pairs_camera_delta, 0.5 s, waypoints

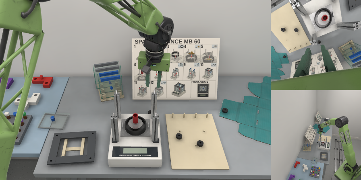R 69 -16 941, 1 77 64, -99 -9 13, 31. Base. Camera 814, -1 -77 -64

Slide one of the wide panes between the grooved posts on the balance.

position x=-98 y=-64 z=+113 rotation rx=+0.3 ry=+26.0 rz=+21.3 grip=-9 | base forward=+0 left=+0 turn_left=+0.0
